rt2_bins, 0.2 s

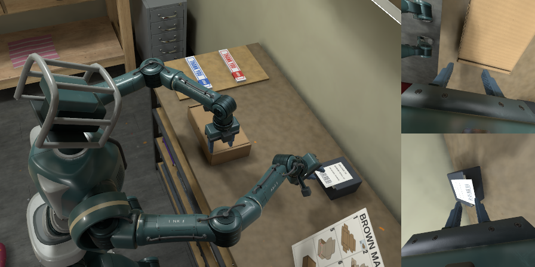R 766 -231 939, 77 -2 -63, -63 3 -77, 30. L 510 2 935, 3 1 -100, 100 -2 3, 66. Base. Camera 43 -739 2039, 29 57 -77, 91 -41 5

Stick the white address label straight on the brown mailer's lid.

0 132 126 109 126 112 126 186 128 128 128 128 128 128 103 128 128 128
